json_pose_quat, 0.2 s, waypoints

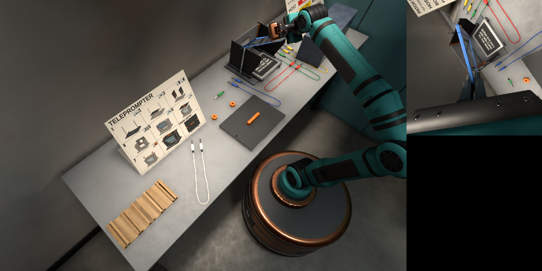R 447 -281 356, 51 -42 -75, -57 50 -66, 5. Base. Camera 216 742 1058, 29 -46 -84, -85 -53 0
{"arm": {"position": [0.447, -0.281, 0.356], "rotation": [0.153, -0.389, 0.852, -0.317], "gripper": 0.005}, "base": [0.000, 0.000, 0.000]}

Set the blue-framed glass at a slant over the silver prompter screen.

{"arm": {"position": [0.445, -0.349, 0.349], "rotation": [0.179, -0.425, 0.821, -0.336], "gripper": 0.000}}
